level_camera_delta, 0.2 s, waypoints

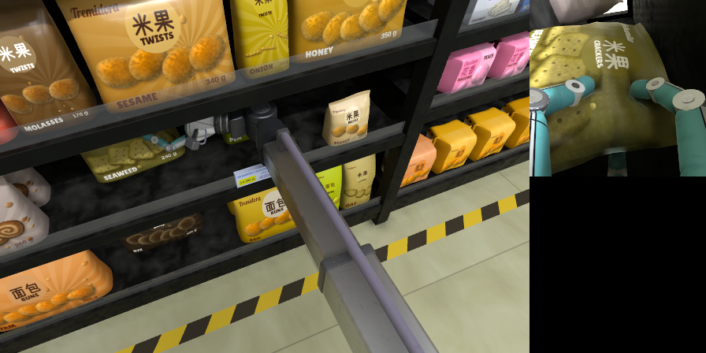R -280 466 587, -100 -4 4, 5 -79 61, 44, tips 0 -35 146, 22 12 146, -26 14 146. Camera 1004, -4 75 66, 100 6 0

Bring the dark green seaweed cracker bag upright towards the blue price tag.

R512499487500500499485t500504499i496499499m506497499
